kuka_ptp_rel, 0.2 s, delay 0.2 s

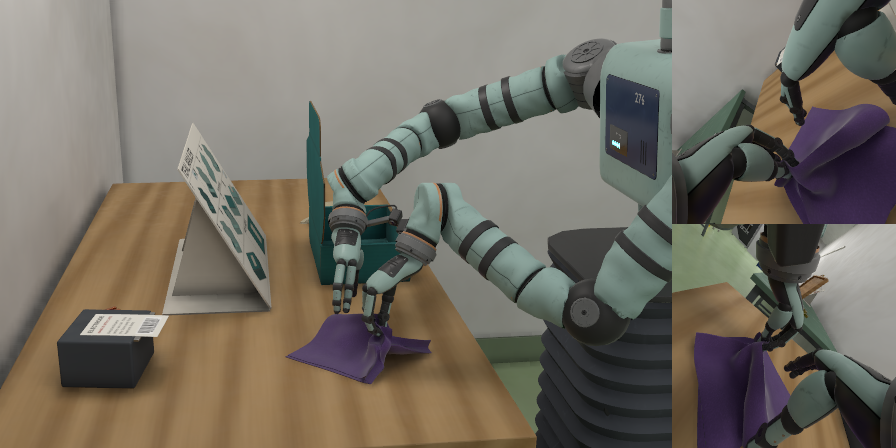R joints 63 40 -68 81 108 -45 -25, 520 -40 72, 4 13 -99, 26 96 14, 81, tips 13 -11 103, 18 89 104, 3 89 106. L joints 34 1 -36 94 31 -132 118, 476 40 60, 0 -1 -100, -86 -52 1, 0, tips 9 -42 103, 22 -42 103, 3 -54 105. Torso joints 282. Base. Camera 653 1223 600, -8 -95 -30, -100 9 0

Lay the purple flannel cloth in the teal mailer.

R: PTP_REL {A1 -1.15, A2 -1.13, A3 -0.05, A4 -1.21, A5 -0.74, A6 0.78, A7 -1.21}
R: GRIP(52.6)
R: SET_thumb({thumb_x -0.4, thumb_y 8.0, thumb_z 0.0})
R: SET_index({index_x -0.1, index_y -8.2, index_z 0.0})
R: SET_middle({middle_x 0.0, middle_y -7.2, middle_z 0.1})
